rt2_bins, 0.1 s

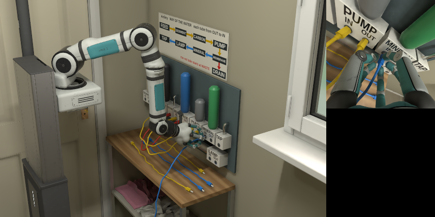R 585 -255 1000, 88 -1 -47, -15 -95 -27, 26, tips 0 -21 146, 20 -7 147, 13 17 147, -13 17 147, -19 -6 147. Base. Camera -578 -1834 1956, 48 79 -38, 85 -52 -1

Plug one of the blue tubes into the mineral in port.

0 128 128 128 128 128 128 225 128 130 128 127 128 128 127 127 128 129 127 128 130 129 128 128 128 128
